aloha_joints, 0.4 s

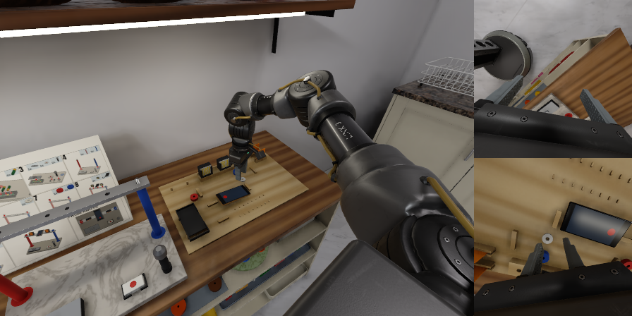R joints 98 40 -125 67 -64 17 95, 598 -455 53, 0 1 -100, -40 92 1, 38. L joints 143 64 -131 136 -81 21 93, 354 411 234, 0 0 -100, 89 46 0, 110. Torso joints 677. Base. Head -38 38. Camera 118 -54 625, 61 -49 -62, -62 -78 0
[2.502, 1.124, -2.286, 2.378, -1.417, 0.360, 1.616, 1.00, 1.702, 0.701, -2.181, 1.164, -1.116, 0.301, 1.657, 0.34, 0.677, 0.000, 0.000, 0.000, -0.670, 0.669]

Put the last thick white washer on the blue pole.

[2.514, 1.121, -2.282, 2.375, -1.425, 0.376, 1.613, 1.00, 1.684, 0.706, -2.169, 1.118, -1.121, 0.303, 1.612, 0.34, 0.672, 0.000, 0.000, 0.000, -0.670, 0.669]
